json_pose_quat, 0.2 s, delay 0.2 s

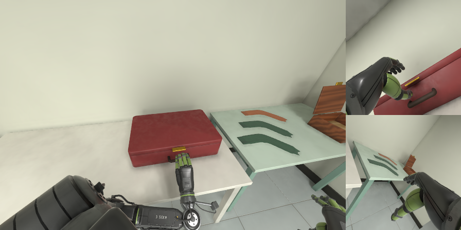R 504 -239 181, 49 2 -87, 87 -1 49, 96, tips 15 -13 123, 22 106 124, 4 107 126, -13 107 122, -28 104 102. L 427 231 153, 69 62 -38, -28 -25 -93, 66, tips 15 -6 125, 21 -88 126, 4 -87 126, -13 -88 122, -27 -89 109. Base. Head 37 34. Camera 92 52 702, 66 50 -56, 61 -80 0
{"right": {"position": [0.504, -0.239, 0.181], "rotation": [0.174, 0.685, 0.682, 0.186], "gripper": 0.096, "thumb": [0.015, -0.013, 0.123], "index": [0.022, 0.106, 0.124], "middle": [0.004, 0.107, 0.126], "ring": [-0.013, 0.107, 0.122], "little": [-0.028, 0.104, 0.102]}, "left": {"position": [0.427, 0.231, 0.153], "rotation": [0.511, -0.758, 0.336, -0.225], "gripper": 0.066, "thumb": [0.015, -0.006, 0.125], "index": [0.021, -0.088, 0.126], "middle": [0.004, -0.087, 0.126], "ring": [-0.013, -0.088, 0.122], "little": [-0.027, -0.089, 0.109]}, "base": [0.000, 0.000, 0.000], "head": [0.651, 0.600]}

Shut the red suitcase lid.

{"right": {"rotation": [0.174, 0.685, 0.683, 0.186], "little": [-0.028, 0.105, 0.102]}, "left": {"position": [0.408, 0.214, 0.172], "rotation": [0.474, -0.771, 0.362, -0.222], "gripper": 0.085, "thumb": [0.015, 0.003, 0.125], "index": [0.021, -0.097, 0.126], "middle": [0.004, -0.097, 0.126], "ring": [-0.013, -0.097, 0.122], "little": [-0.027, -0.098, 0.106]}}
